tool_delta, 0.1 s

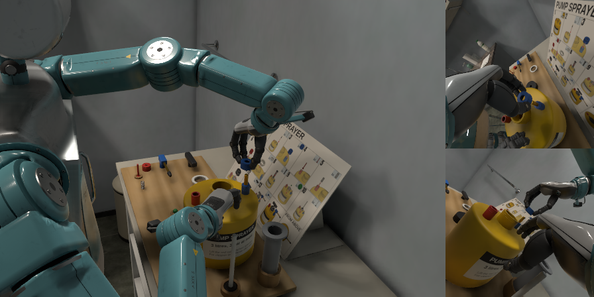R 29 530 656, 26 85 46, 41 -52 75, 70, tips 15 4 124, 23 89 126, 6 89 125. L 80 439 773, -1 100 0, 59 1 -81, 23, tips 16 -27 124, 23 -64 125, 6 -64 125. Base. Camera 696, 2 47 88, 100 -5 0

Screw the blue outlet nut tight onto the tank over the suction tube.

R500500500500500500499t500500500i500500500m500500500 L503502511499500495485t501482494i498512496m500508497 B500500500
